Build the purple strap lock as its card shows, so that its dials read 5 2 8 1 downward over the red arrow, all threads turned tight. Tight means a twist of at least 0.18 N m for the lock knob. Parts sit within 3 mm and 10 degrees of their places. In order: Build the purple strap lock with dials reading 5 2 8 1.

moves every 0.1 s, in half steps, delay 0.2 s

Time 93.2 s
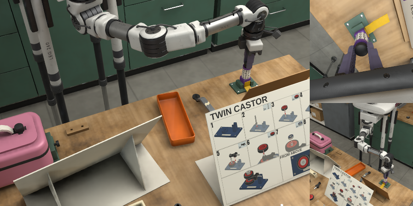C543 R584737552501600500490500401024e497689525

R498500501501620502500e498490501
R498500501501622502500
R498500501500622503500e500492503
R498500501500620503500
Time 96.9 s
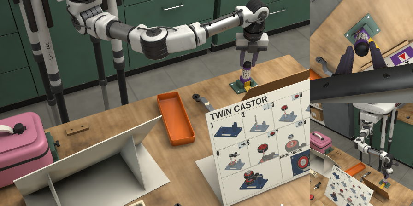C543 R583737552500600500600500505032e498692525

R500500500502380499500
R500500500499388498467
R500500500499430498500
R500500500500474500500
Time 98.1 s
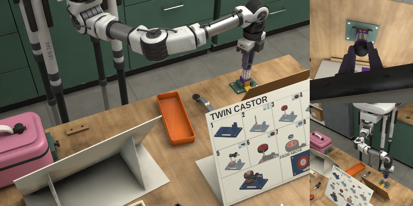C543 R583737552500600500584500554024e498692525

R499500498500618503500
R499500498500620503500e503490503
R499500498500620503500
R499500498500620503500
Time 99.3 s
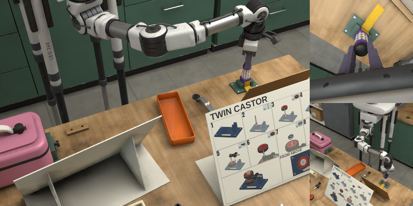C543 R584737552501600500450500413024e497688525

R497498503501620502500e497492500
R497498503501618502500
R500498503501618502500e500488503
R500498503500618503500
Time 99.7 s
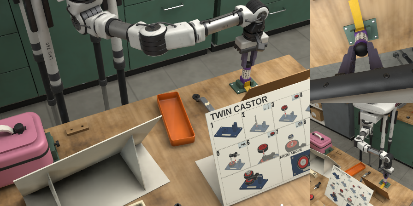C543 R584737552501600500401501485024e497686525

R500498503500606503500e502488506
R500498503500590500500
R498498501500572500500
R500498500500556500500
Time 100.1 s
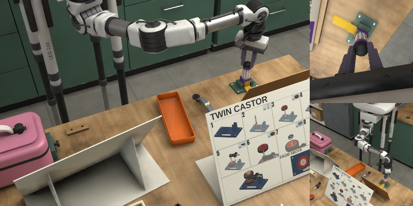C543 R583737552500600500416500554025e497685526

R498498501500532500500
R498498501500512500500
hold
hold
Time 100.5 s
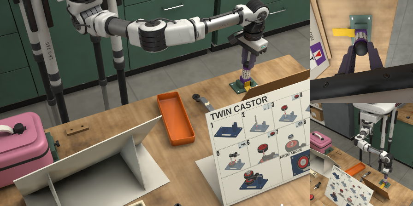C543 R584737552501600500443500582025e497684526

R498500501500502500510
R498500501500502500508
hold
hold
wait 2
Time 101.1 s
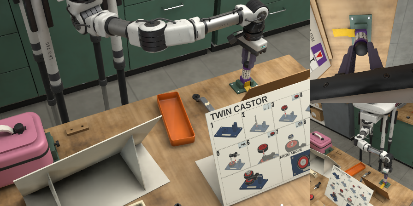C543 R583737552501600500444500583033e497684525

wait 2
R500480500500500500511e502484506
R497460497500498500500e497472505
R486442480500488500500
R470438462500478500500
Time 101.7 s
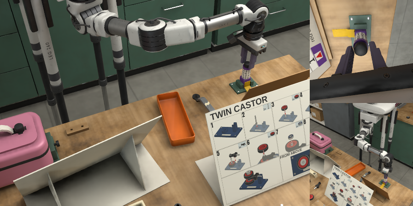C543 R583734552501600500444500583033e496681526

R455454444500474500500
R446474433500474500500
R454486439501480502500
R468490459501486502500e466494476
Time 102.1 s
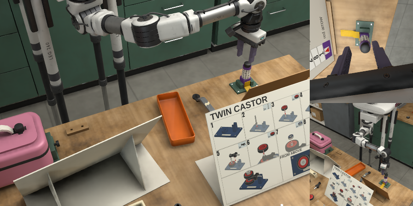C543 R576724543501600500432501573044e487678519

R484496482e484492490
R495498494
hold
hold
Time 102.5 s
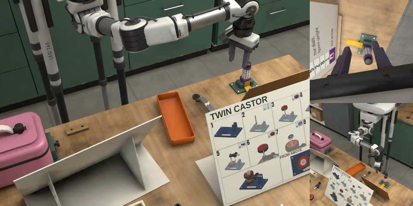C543 R570722536500600500426500567044e483677516

hold
hold
hold
hold
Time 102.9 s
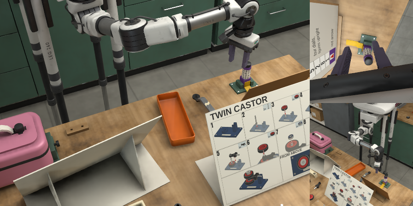C543 R570722536500600500426500567044e483677516

hold
hold
hold
hold
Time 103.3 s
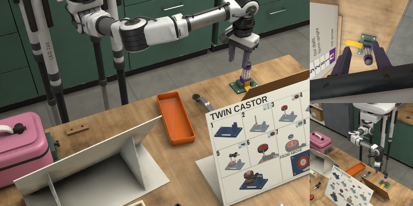C543 R570722536500600500426500567044e483677516

hold
hold
hold
hold
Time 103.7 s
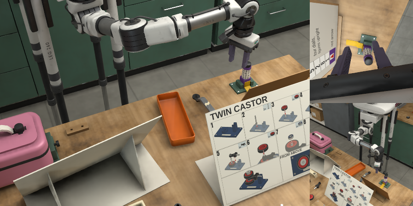C543 R570722536500600500426500567044e483677516

done
